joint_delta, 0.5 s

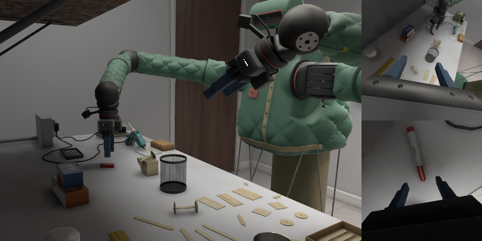R joints 102 39 -111 104 -84 75 -88, 769 -138 65, 0 0 -100, -48 -88 0, 68. L joints 91 81 -79 113 131 -58 -45, 690 382 309, 28 -77 -57, -94 -34 0, 71. Torso joints 527. Camera 1122 908 353, -53 -84 -16, -85 53 1

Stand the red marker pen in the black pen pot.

R471496491490475480508477
